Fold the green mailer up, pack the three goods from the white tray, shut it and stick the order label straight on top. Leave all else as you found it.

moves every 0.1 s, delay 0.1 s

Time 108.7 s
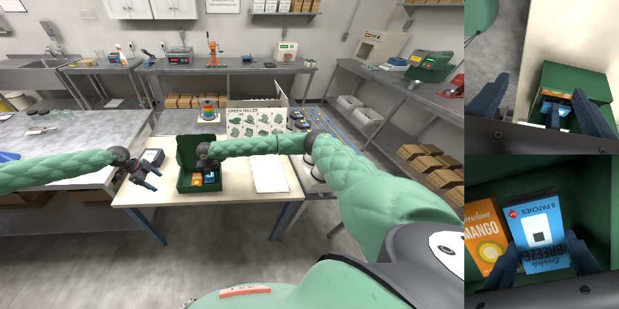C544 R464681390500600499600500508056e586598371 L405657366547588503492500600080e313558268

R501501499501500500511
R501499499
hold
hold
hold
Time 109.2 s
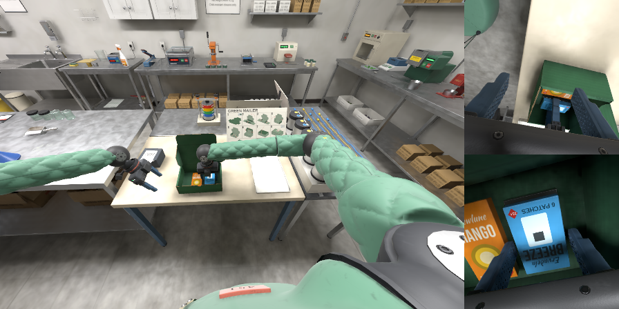C544 R464683390500600500600500508067e586599371 L405657366547588503492500600080e313558268

R501497499
R501493499
R501475500
R501457500500500501496e501482506
R504448499500498501500e505477507
R509450497500493502479e512479504 L503499501
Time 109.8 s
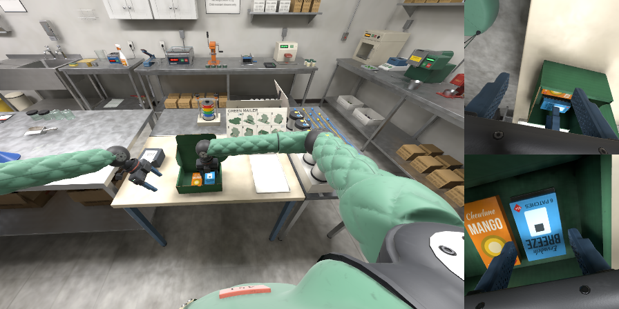C544 R464673390500600500600500508067e588594372 L405657366547588503492500600080e313558268

R521464494501483505500e528484497 L512501512
R532474492502473508482e542486490 L521503524
R538484491503469509500e548489485 L526504528
R539486491503467510482e550488482 L527504529
R537487490503468510500 L525504528
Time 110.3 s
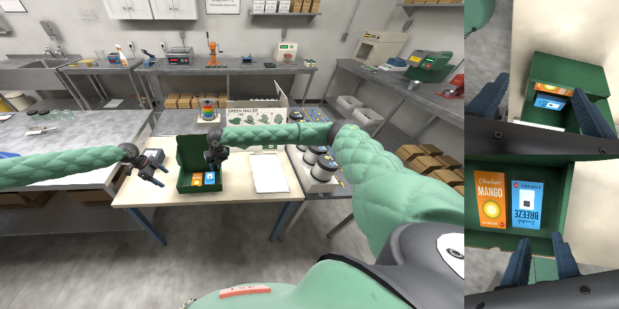C544 R476655387489599502590509543028e607584368 L412659375547588503492501600080e318559279

R534487489503470510500 L523504527
R521491492502481506500 L514502516
hold
R499499499 L499499499
hold
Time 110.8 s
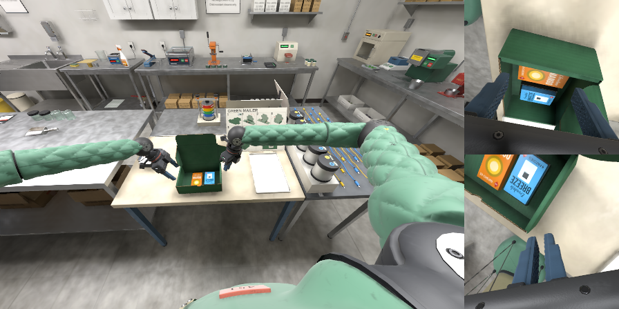C544 R489651384475597499563517576009e625580359 L420661386547588503492501600080e324562290

R501499501500498501503 L500501499
R507498513505488508503 L500511499e505508506
R514497525511478516503 L500521499e508514509
R517496530513474519495 L501521499e507515507
R516495530513474519488 L501514499e507513507
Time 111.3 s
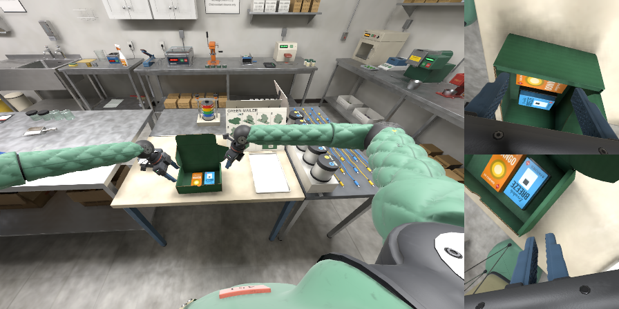C544 R492651389464593500547517587012e632579355 L421666386547588503492500600080e326564291

R514496528512476518500 L500509499e506511506
R512496527511479517500 L499506499e506508507
R508498531510481518500 L499507499
R502500542507486521500
R489503542504492523500
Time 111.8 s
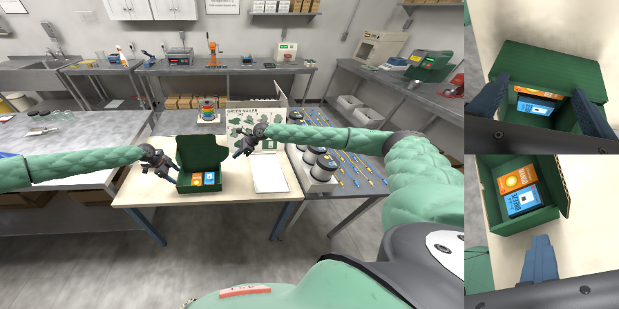C544 R499649407435576497501505600000e642582346 L420670387547588504492500600080e326567293

R470505527502496523500
R462505508500499518510e473539505
R472502494500501510500e483522503
R486498486500501503530e494508501
R491498484e497503501
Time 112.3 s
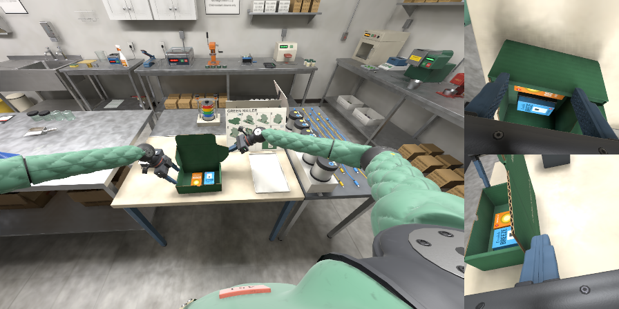C544 R487652418414550493493500600008e633599346 L420670386548588503492500600080e326567292

R488499484500499500516
R483499486
R478499487500500500500
R474499490
R472499493500500500495
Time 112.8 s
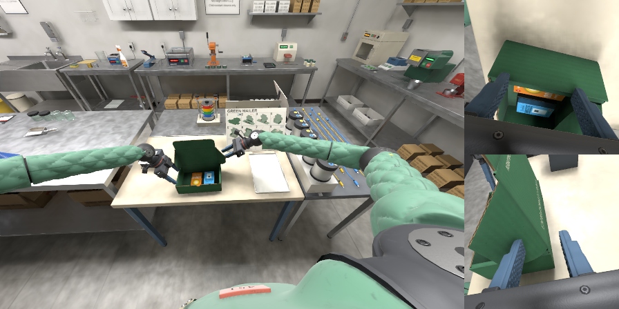C544 R481652412413550493493500600045e632600347 L420670387547588503492500600080e326567292

R472498497e477503515
R475498499500500499484
R479498501
R484499502501500500485
R491499503
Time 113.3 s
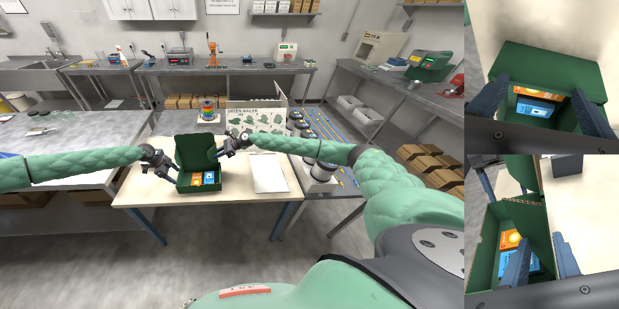C544 R469652411414550493492501600029e624601353 L420670387547588503492500600080e326567292

R495499503500500500494
L501507498
R499499500500501500497
hold
R499498500501501500514
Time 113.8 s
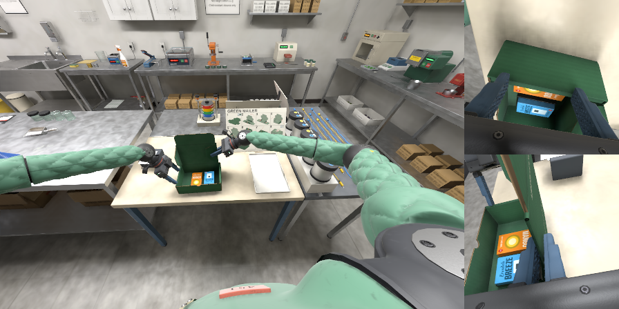C544 R466652413414550492492501600008e621602354 L420670387547588504492500600080e326567292

hold
hold
R499499499
R504499498500501500520
R516499496
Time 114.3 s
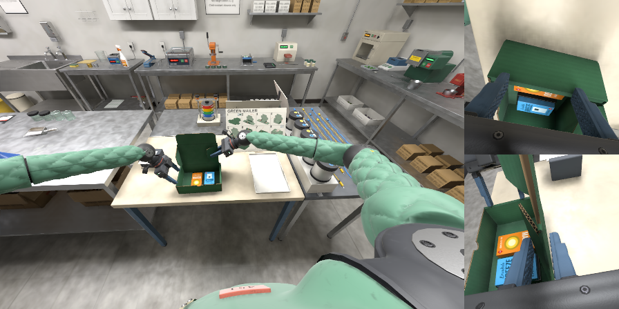C544 R466652413414550493492500600022e622602354 L420670387548588504492500600080e326567292

R529499494500500500504
R538498495e523496486
R537493494500500495493e522488490
R527480486501499484500e515478499
R518468478502499474487e506474507
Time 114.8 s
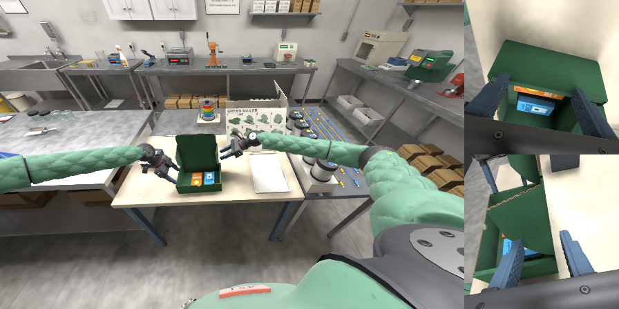C544 R481651410415552494493500600046e633598347 L420670387548588504492500600080e326567292

R514461476503500468500e496477513
R511459479503500467500e484475522
R500456490502500468500e467470535
R488456501501500470506e450468544
R478457509501500473500e439469546
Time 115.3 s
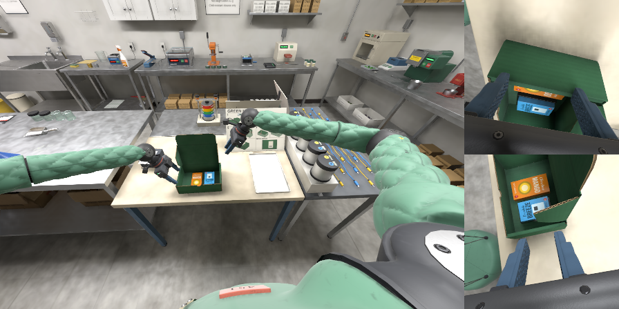C544 R488631401454589497493500600033e630583355 L420670387548588504492500600080e326567293

R473459513501499476510e434469543
R470463514501499478500
R465467516501500481500
R459482516501500487500
R459497514501500494500
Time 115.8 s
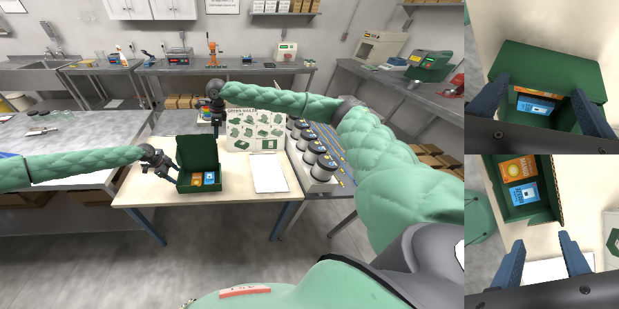C544 R474611408494600498493502600043e599566376 L420670387548588504492500600080e326567292

R474501508
hold
R501499500500500500500
R502499499
R500500499500500500497
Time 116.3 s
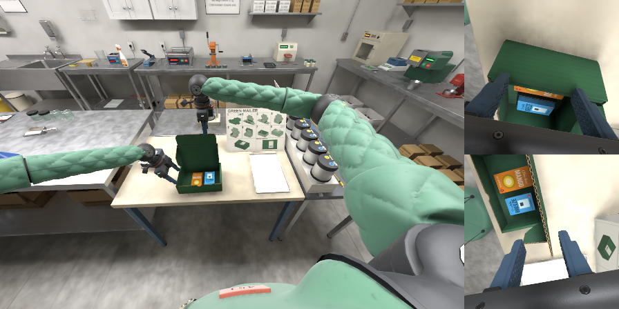C544 R463611412500600498493502600043e585565380 L421670386548588504492500600080e327567292

R500511499 L500508498
R500527499500499500493e494512500
R500536500
R500536500500500500464
R501524499
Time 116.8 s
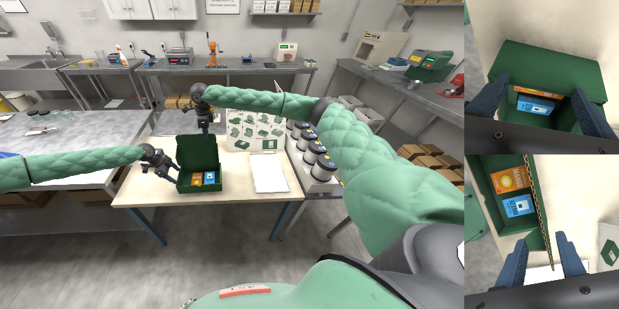C544 R463621413500600498492502600036e585568379 L421669387548588504492500600080e326567292

hold
hold
hold
hold
hold
R501501499506500501500
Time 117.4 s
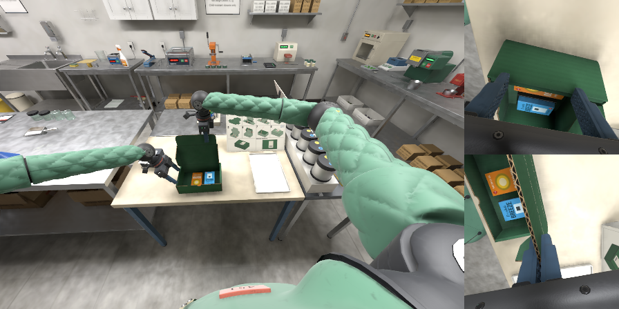C544 R463627413501600498492502600002e584572379 L421669387548588504492500600080e326567292

R501501498514500502500
R501502496524500502500
R501503496532500503500
R501504496537500503500
R501505497540499503500e504505498
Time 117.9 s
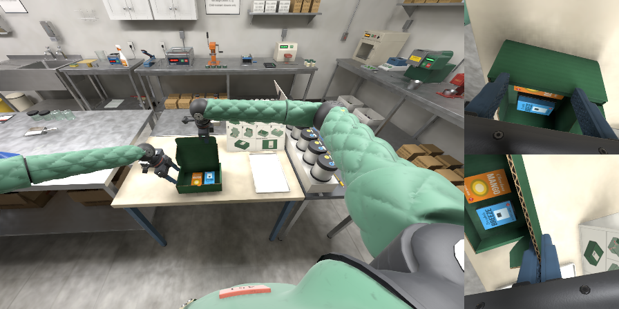C544 R463627411498595530493470595002e589570378 L421669387548588504492500600080e326567292

R501506498540499503500e497508499
R501507498540500503500
R501507499539500502500 L500508497
R501507499538501502500e482522500
R501508500538501503500e478520501
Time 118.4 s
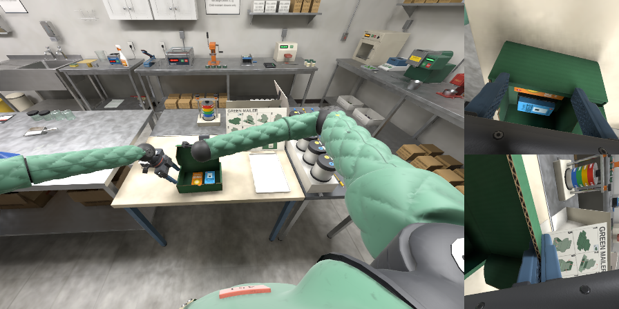C544 R463629410492548588496412548002e589576377 L421670387548588504492500600080e327567292

R500507501536501502500
R499506502535501502500
R500506502532501503500e479532495
R500505501528501503500e488542489
R501504501520502502500e498545485
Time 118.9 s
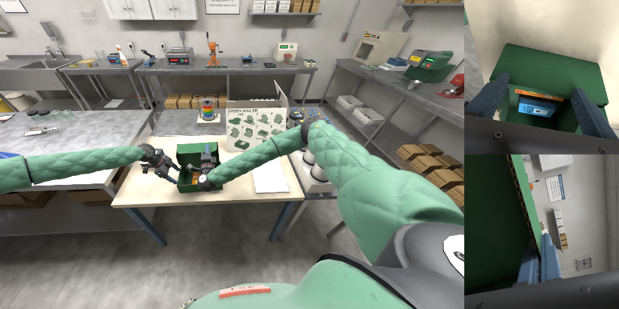C544 R463633410491479597502402479002e579588376 L421670387548588504492500600080e327567292

R501500499501502500500e510536484
R501496497479502499500e518515490
R502493494466502498500e518498496
R501492492462501497500e516492499
R500492492461501497500e516508492
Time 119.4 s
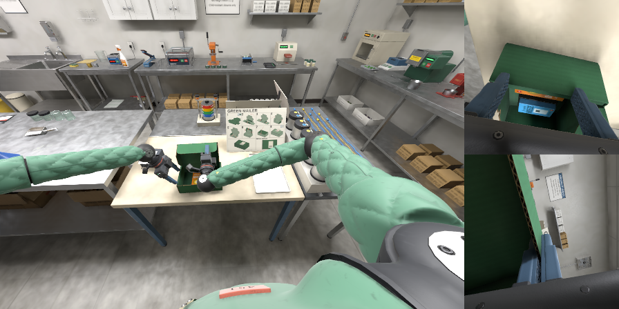C544 R463633410492494599500400494002e586599371 L420670387548588504492499600080e326567292

R500493492460500497528e513528484
R501496493473500499500e506528486
R500499496490500500500e500515493
hold
R500496499
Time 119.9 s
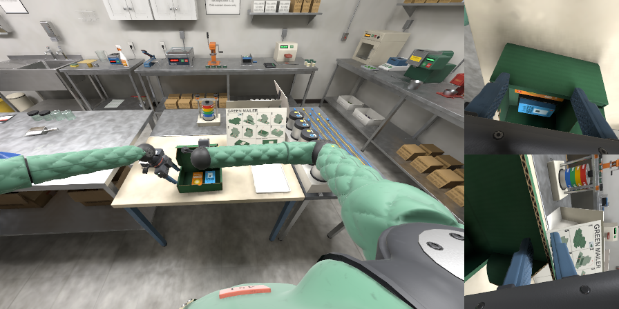C544 R463630406494548587496412548030e592606366 L420670387548588504492500600080e326567292

R502488483499500501503
R504476465496500500514
R503474467485500499500
R500480481473500498510e490493507
R498486496466500497500e487490509
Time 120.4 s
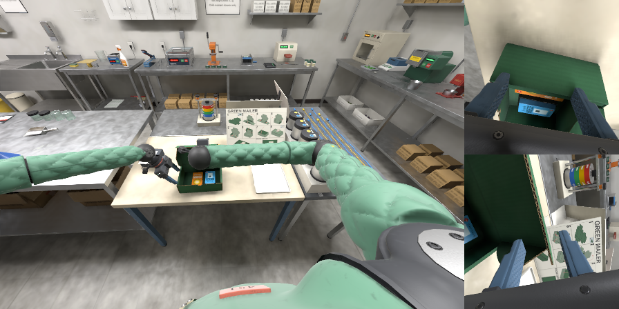C544 R464623396494557582496418556044e591606366 L420670387548588504492500600080e327567292

R497489504463500497511 L501506497500501501500
R497493508462500497500
R497495509463500497511e482485511
R497497511463500497500e487462518
R496498512463500497512e488451520
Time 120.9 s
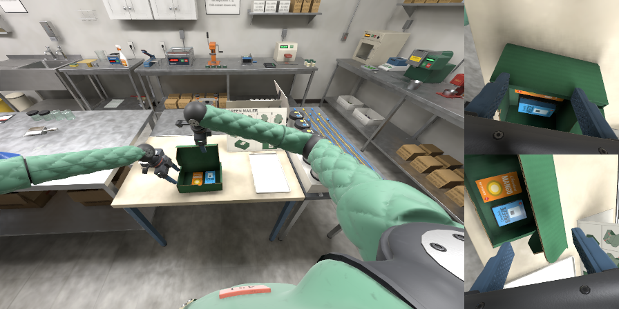C544 R462618398498596528492471596076e584600371 L420670387548588504492500600080e327567292

R496502515463500497500e483453518
R496508517463501498512e475464515
R496510519463501498500e466471513 L502506497
R495510519464500498500e458480510
R497505513476500499500e465490506
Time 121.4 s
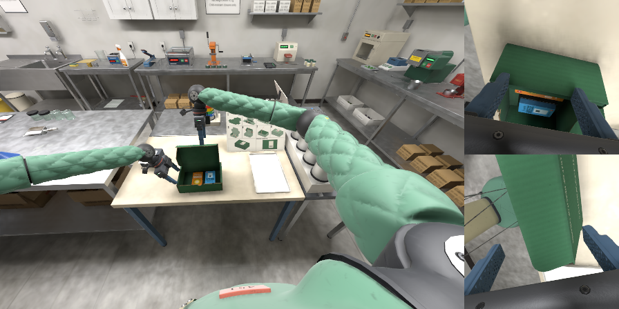C544 R459622406504591460493540591100e574578379 L420670386548588504492500600080e326567291

Re482498502
hold
hold
R501499499
hold
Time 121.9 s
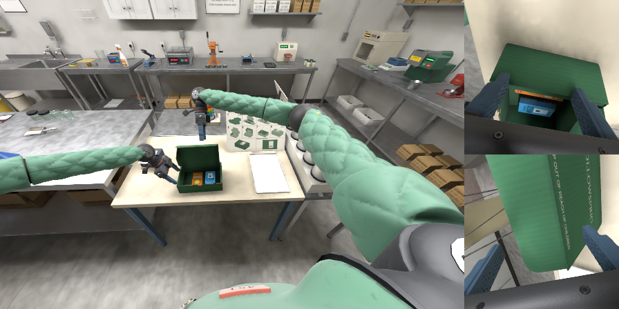C544 R459623410504581441494559581100e568574381 L421670386548588504492500600080e327567291

hold
R500500499
hold
hold
hold
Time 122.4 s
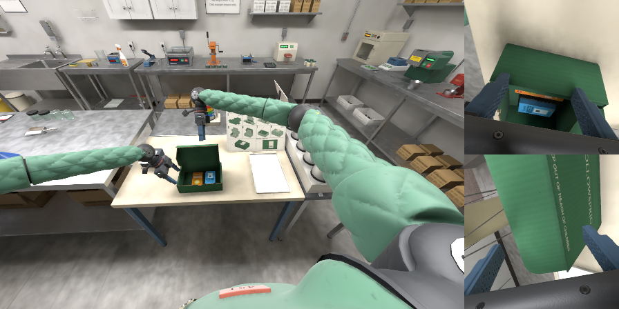C544 R458624410505581442494559581100e568575381 L421670386548588504492500600080e327567291

R504510489499500500500
R506521478498500500500
R506521475497500500500
R504512478498500500494e500510498
R503508478
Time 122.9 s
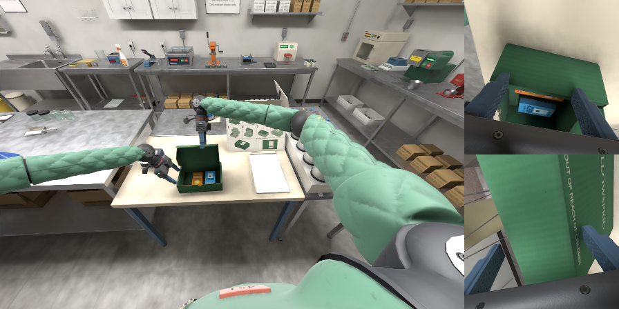C544 R460631401505579439494561579100e571580379 L420670386548588504492500600080e327567291

R502506479502500500480
R502512477509500501500
R503516476516500501490
R504520476520500502500
R503522478523500502495e513498498
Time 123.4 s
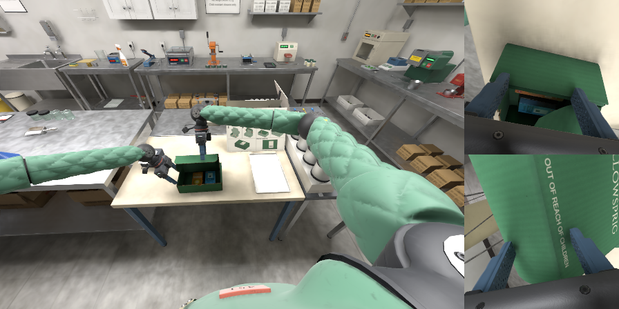C544 R460638390504589454493547588071e578581378 L420670386548588504492500600080e327567291

R503523481523500502500
R502522482523500502500
R502521485522500502500
R502519488521500502494
R502514493521500502500
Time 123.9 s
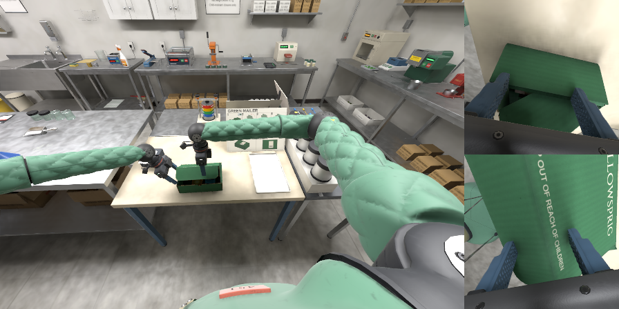C544 R461651381501600496492504600060e586580377 L420670386548588504493500600080e327567291

R501507500520500502495
R501504503519500501500
R501504503519500501494
R501504503521500502500e494501501
R501505503521500502494
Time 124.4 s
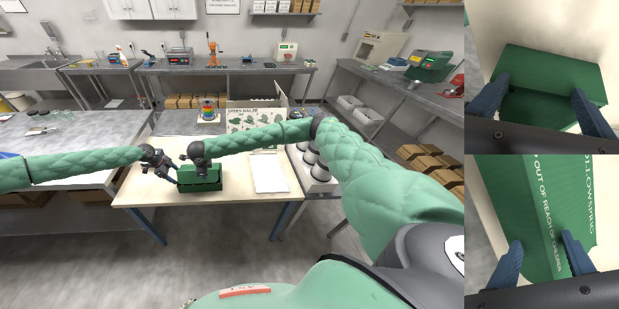C544 R461655381498594533493467594049e586581377 L420670387548588504493500600080e327567292

R501504504521500502500
R501505503521500501500
R501507501517500501500
R501509499513500501500
R502511497510500501500
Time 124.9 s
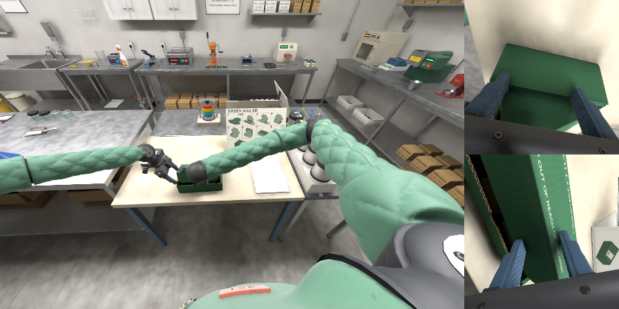C544 R461658382495577563494437577044e583584377 L420670387548588504493500600080e327567292

R502513496508500500503
R502513496507500500500e492509499
R502513496504500500508e494507499
R502510495494500499500e500504499
R502508494484500498506e506500499
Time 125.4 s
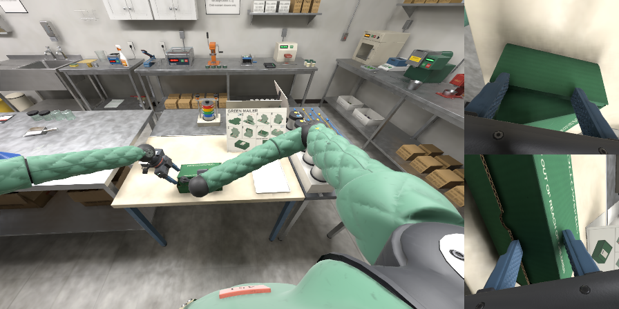C544 R461664380494570571494429570052e580589376 L420671387548588504493500600080e327568292

R503508492477500498500e509497499
R503507491473500498500
R502506492472500498500
R501505494472500498500
R501504496475501498500
